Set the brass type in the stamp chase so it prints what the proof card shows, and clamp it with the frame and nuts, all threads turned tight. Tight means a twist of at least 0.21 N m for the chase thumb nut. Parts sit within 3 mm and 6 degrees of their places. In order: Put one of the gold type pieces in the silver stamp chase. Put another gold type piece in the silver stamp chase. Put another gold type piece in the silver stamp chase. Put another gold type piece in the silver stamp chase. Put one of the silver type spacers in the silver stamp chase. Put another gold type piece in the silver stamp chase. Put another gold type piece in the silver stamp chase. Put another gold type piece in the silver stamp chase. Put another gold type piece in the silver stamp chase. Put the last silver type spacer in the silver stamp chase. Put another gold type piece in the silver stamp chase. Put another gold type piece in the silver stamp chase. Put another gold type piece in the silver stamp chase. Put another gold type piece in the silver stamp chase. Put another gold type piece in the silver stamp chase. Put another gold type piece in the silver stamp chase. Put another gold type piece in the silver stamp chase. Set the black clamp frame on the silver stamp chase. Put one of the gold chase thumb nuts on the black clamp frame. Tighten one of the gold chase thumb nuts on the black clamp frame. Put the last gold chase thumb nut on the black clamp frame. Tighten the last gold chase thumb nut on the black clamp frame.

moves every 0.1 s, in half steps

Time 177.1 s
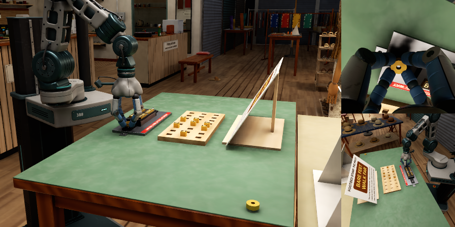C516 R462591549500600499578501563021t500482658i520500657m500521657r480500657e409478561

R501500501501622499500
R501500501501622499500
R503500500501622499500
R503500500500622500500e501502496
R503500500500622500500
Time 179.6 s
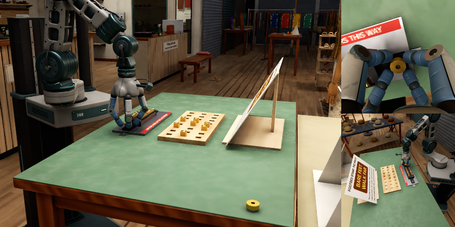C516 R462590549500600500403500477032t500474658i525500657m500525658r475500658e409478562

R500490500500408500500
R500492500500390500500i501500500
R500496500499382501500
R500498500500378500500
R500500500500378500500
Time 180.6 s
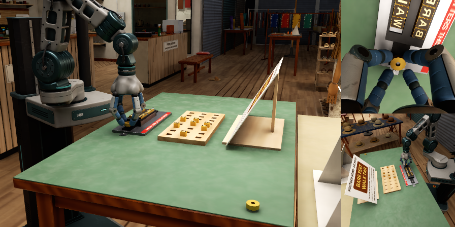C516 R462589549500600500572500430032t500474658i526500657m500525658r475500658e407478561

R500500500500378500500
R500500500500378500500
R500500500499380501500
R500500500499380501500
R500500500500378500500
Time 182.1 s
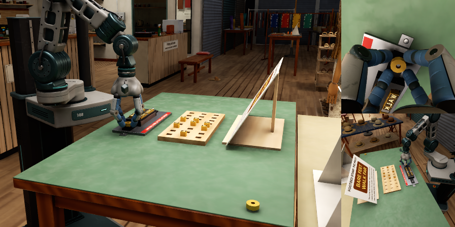C516 R462590549500600500422500562032t500474658i525500657m500525658r475500658e408479561

R499504501500466500500
R499500501500514500500t500506500m500495500r505500500
R500500500500560500500t500500501i495500500r506500500
R500500500500594500500t500503498i495500497m500495497r506500497
R500500500500612500500t500507496i490500495m500489495r511500495e497504497
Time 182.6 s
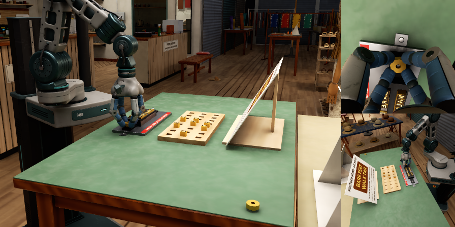C516 R462591550500600500452500588023t500479658i521500658m500521657r480500658e408479561

R500500500500618500500t500511494i485500492m500485492r515500491
R499500499500620500500
R500500500500622500500i486500493
R500498500500622500500t500508496r514500493
R500498500500622500500
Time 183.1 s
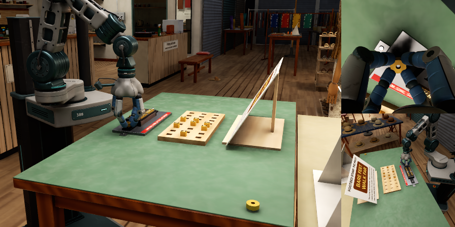C516 R462591549500600500557500582021t500480657i520500657m500520657r481500657e408479561

R500498500500622500500
R500498500500622500500
R500498500500620500500
R500498500500620500500
R500498500500622500500
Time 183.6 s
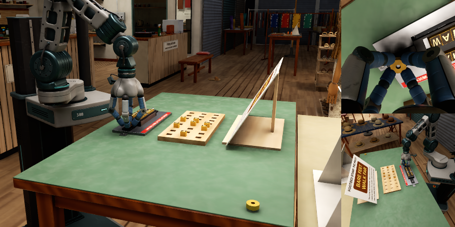C516 R462591549500600500599500486021t500480657i520500657m500520657r481500657e409478561

R500498500500622500500
R500498500500622500500
R500498500500622500500
R500498500499620499500e496502499
R500498500499620499500
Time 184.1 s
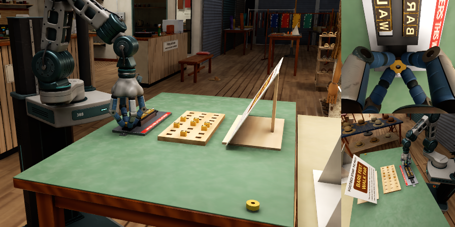C516 R462591549499600499532499405021t500480657i520500657m500520657r480500657e409478561

R500498500500622497500
R500500500501622499500
R500498500500622500500
R500498500500622500500
R501498499500620500500
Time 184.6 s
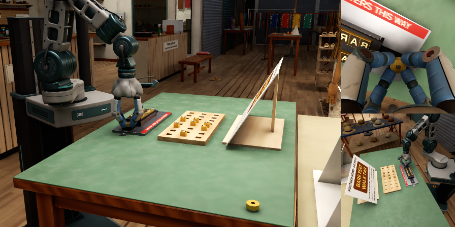C516 R462591550500600500429500430021t500480656i520500657m500520657r480500657e409478561

R500498500500616500500
R500498500500606500500
R500498500500580500500t500504498i493499497m500493497r507499497
R500498500499542499500t500499500i499500500m500499500r499500500
R500498500500514500500t500498500i502500500m500502500r498500500
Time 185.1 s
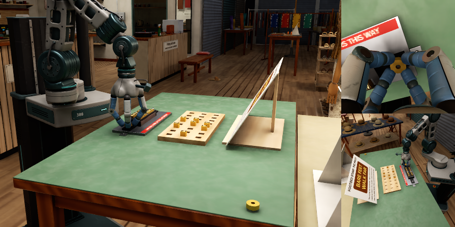C516 R462591550500600500400500491023t500479657i521500657m500521657r479500657e410477562

R500500500500502500500t500497500i503500500m500503500r497500500
hold
R500500500t500499500
Rt500499500i501500500m500502500r498500500
R500498500500494500500i501500500
R500494500500460500500t500498500i502500500r498500500
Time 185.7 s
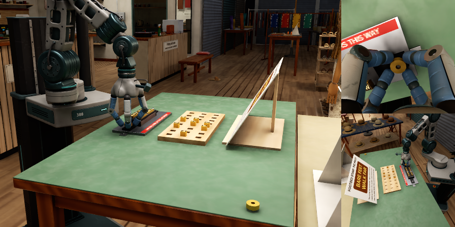C516 R462591549500600500401500490029t500476657i524500657m500524657r476500657e410477562

R500490500500422500500m500501500
R500490500500396500500
R500492500500384500500t500500501
R500496500500380500500
R499500499500378500500
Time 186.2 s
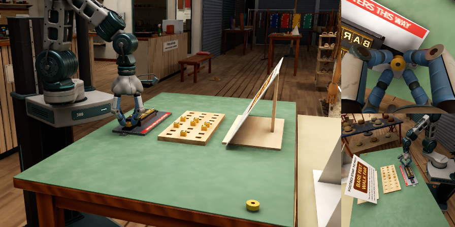C516 R462589549500600500447500415031t500475657i525500657m500525657r475500657e408477562

R500500500499378501500
R500500500499378501500
R500500500501378501500
R500500500501378501500
R500500500500378500500
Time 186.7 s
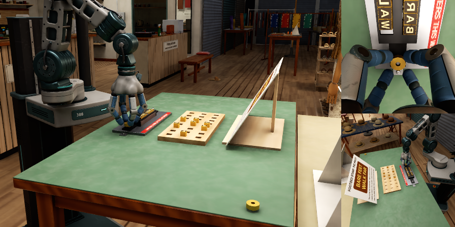C516 R462589549500600500553500415031t500475658i525500657m500525657r475500657e408478562

R500500500500378500500
R500500500500378500500
R500500500500378500500
R500500500500378500500e496506496
R500500500499378501500
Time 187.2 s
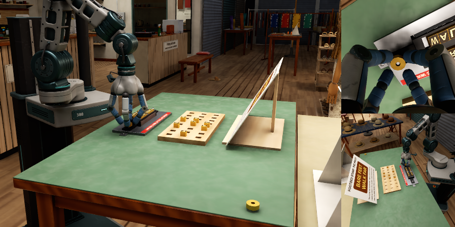C516 R462589549500600500599500510031t500475658i525500657m500525657r475500657e407478561

R500500500500378500500
R501500501500380500500
R500500500500380500500
R499498499500378500500
R500500500500378500500
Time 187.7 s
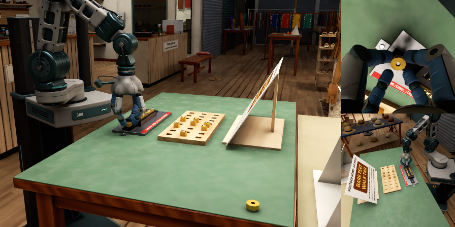C516 R462589549500600500535500594031t500475658i525500657m500525657r475500657e407479561

R500500500500378500500
R500502500500378500500
R500506500500380500500
R500510500499388499500
R500510500499404499500t500505500i496500500m500496500r505500500
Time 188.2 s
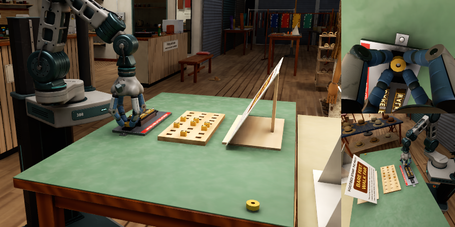C516 R462590549500600500433500575031t500475658i525500657m500525657r475500657e408479561

R500506500500444500500
R500502500500488500500t500506499m500496500r505500500
R500500500500538500500t500506499i496500500m500496500r505500500
R500500500500578500500t500500499i496500500m500501500r501500500
R500500500500604500500t500502499i498500499m500497499r503500499
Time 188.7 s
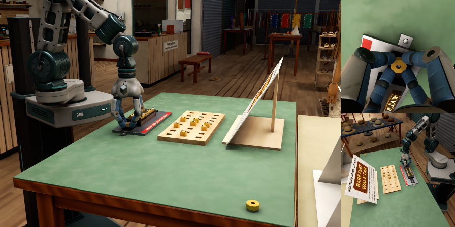C516 R462591549500600500436500577023t500480658i522500658m500522658r479500658e408479561

R499500501500616500500t500506497i493500496m500491496r508500496
R499500501500622500500t500510496i488500494m500485493r514500493e496504499
R500500500500622500500t500511495i486500493m500485492r516500492
R500500500500622500500
R500500500500622500500m500486493
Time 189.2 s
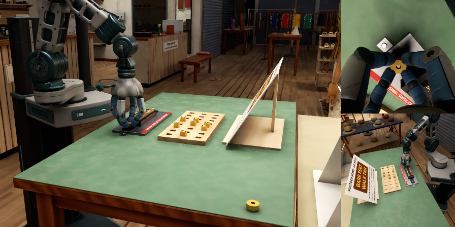C516 R462591549500600500538500592021t500481657i520500657m500520657r481500657e408479560

R500498500500620500500
R500498500500620500500
R501500501500622500500
R501500501500622500500
R500498500501622499500
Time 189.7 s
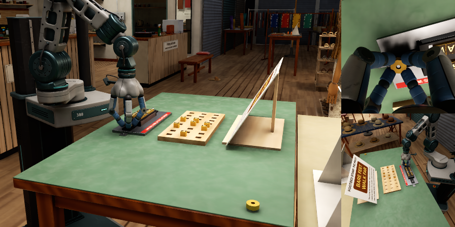C516 R462591549499600499600501507021t500481657i520500657m500520657r481500657e409479561

R500500500501622499500
R500500500499620499500
R503498500500620500500
R501500499500622500500
R501500499500622500500
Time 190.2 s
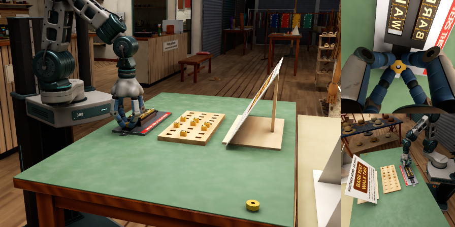C516 R462591550499600500551500414021t500481657i520500657m500520657r481500657e410478561

R501498499499622499500e496502499
R501500499499622499500
R501500499500622497500
R501500499500622500500
R501498499500620500500
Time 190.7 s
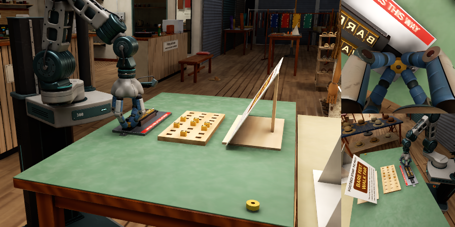C516 R462591550500600500446500416021t500481657i520500656m500520657r480500657e410478561

R500500497500620500500
R499500499499612499500
R499500499499596499500t500507497i490500496m500489496r511500495
R499500499500560500500t500502499i497500498m500496498r504500498
R499500499500526500500t500499500i501500500m500501500r499500500
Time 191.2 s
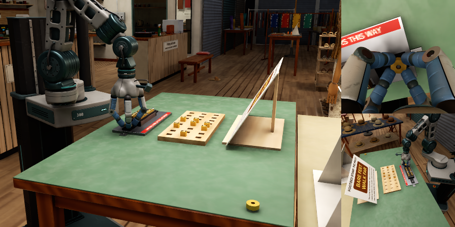C516 R462591550500600500401500489021t500480657i521500657m500521657r480500657e410478562

Rt500497500i503500500m500503500r497500500
Rt500497500i504500500m500504500r497500500
R500500500i503500500
Ri501500500m500501500
Rt500498500r498500500
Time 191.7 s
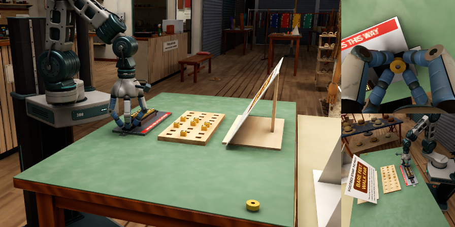C516 R462591549500600500400500492029t500477657i524500657m500525657r477500657e410478562

R500496500500480500500i500500501m500501500
R500490500500442500500i501500501m500501500
R500488500499408501500t500499500
R500492500499388501500
R500496500501380501500
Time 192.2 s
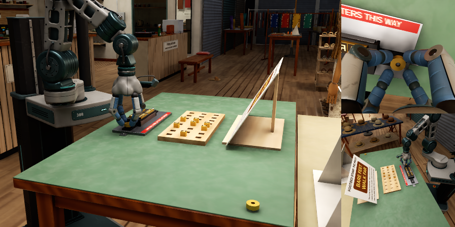C516 R462589549500600499429499429032t500475657i525500658m500525657r475500658e408478562

R500498500501378501500
R500500500500378500500
R500500500500378500500
R500500500500378500500
R500500500500378500500
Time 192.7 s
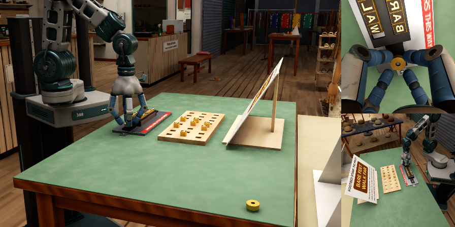C516 R462589549500600500522500402032t500475657i525500658m500525657r475500658e408478562

R500500500500378500500
R500500500500378500500
R500500500499378501500
R500500500499378501500
R500500500500378503500
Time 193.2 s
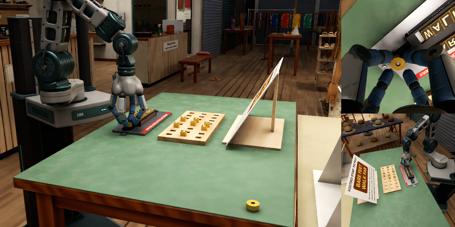C516 R462589549500600500599500488032t500475657i525500658m500525657r475500658e408478561

R500500500501378501500
R500500500500378500500
R500500500500378500500
R500500500500378500500
R500500500500378500500
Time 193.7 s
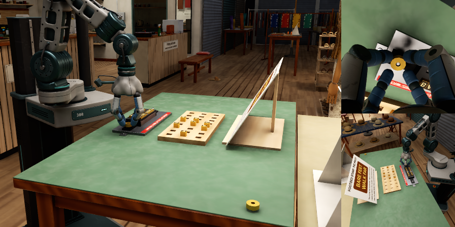C516 R462589549500600500555500584032t500475657i525500658m500525657r475500658e408478561

R500500500500380500500
R500498500500380500500
R500500500500378500500
R500504500500378500500
R500508500500384500500
